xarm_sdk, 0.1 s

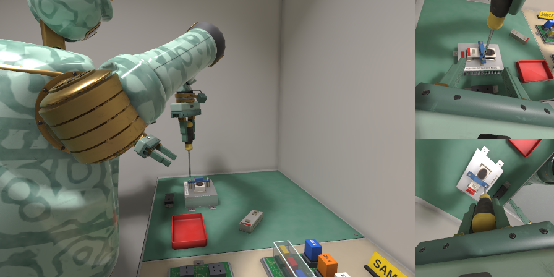R 480 100 228, 2 -4 -100, -96 -26 0, 29. L 433 153 147, 55 -62 -56, -75 -67 0, 70. Base. Camera -23 -586 388, 64 74 -19, 75 -66 -3
right.set_servo_cartesian([479.6, 100.4, 228.1, -179.7, -2.4, -74.7])
right.set_gripper_position(225)
left.set_servo_cartesian([432.9, 153.0, 146.7, 179.6, -56.0, -47.8])
left.set_gripper_position(542)
base.move(0.0, 0.0, 0.0)

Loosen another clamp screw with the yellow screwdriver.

right.set_servo_cartesian([479.3, 100.2, 225.0, -180.1, -2.4, -96.3])
right.set_gripper_position(2)
base.move(0.1, -0.2, 0.0)
